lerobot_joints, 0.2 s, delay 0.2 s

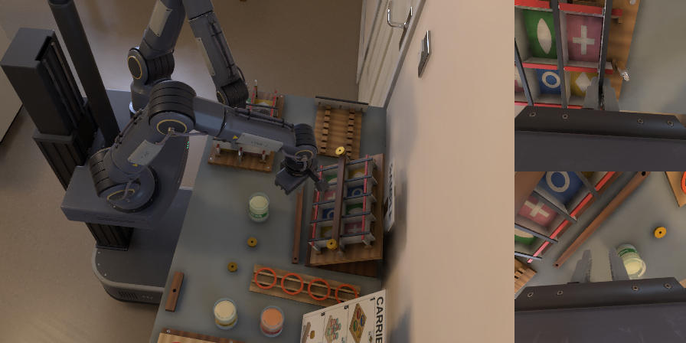R joints -26 38 -22 84 -7 63 52, 522 -150 131, 0 0 -100, -64 -76 0, 26. L joints -38 31 -7 120 -21 41 46, 334 40 68, 0 0 -100, -6 -100 0, 5. Torso joints 467. Base. Camera 482 -830 1245, -5 55 -83, 99 11 1
{"right_j1.pos": -26.1, "right_j2.pos": 38.4, "right_j3.pos": -22.2, "right_j4.pos": 84.0, "right_j5.pos": -7.0, "right_j6.pos": 62.7, "right_j7.pos": 51.5, "right_grip.pos": 24, "left_j1.pos": -38.5, "left_j2.pos": 31.3, "left_j3.pos": -6.5, "left_j4.pos": 120.5, "left_j5.pos": -20.8, "left_j6.pos": 40.8, "left_j7.pos": 46.5, "left_grip.pos": 5, "t1.pos": 466.7, "forward.pos": 0.0, "left.pos": 0.0, "turn_left.pos": 0.0}

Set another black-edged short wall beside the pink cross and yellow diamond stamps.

{"right_j1.pos": -26.1, "right_j2.pos": 38.4, "right_j3.pos": -22.2, "right_j4.pos": 84.1, "right_j5.pos": -7.0, "right_j6.pos": 62.7, "right_j7.pos": 51.5, "right_grip.pos": 24, "left_j1.pos": -38.2, "left_j2.pos": 33.0, "left_j3.pos": -7.0, "left_j4.pos": 121.1, "left_j5.pos": -21.5, "left_j6.pos": 38.4, "left_j7.pos": 46.9, "left_grip.pos": 0, "t1.pos": 466.8, "forward.pos": 0.0, "left.pos": 0.1, "turn_left.pos": 0.0}
